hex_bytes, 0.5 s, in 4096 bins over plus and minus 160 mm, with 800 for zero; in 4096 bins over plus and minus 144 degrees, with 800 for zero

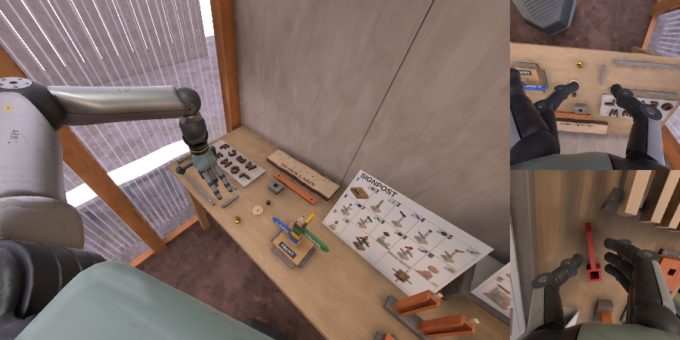R 739 742 -39, 12 98 -14, -50 -6 -87, 32, tips 0 -27 144, 23 22 146, 0 22 146, -23 22 146. L -176 552 472, 2 100 -3, -70 4 72, 48, tips 0 34 145, 23 -102 129, 0 -32 147, -23 -102 129. Base. Camera 835, 0 73 69, 100 0 0

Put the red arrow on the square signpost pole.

7CB79EA3A800800800C5F8008008058007F98068007F98068007F98068008008008008008009D2800800800800800800800800800800800800800800800
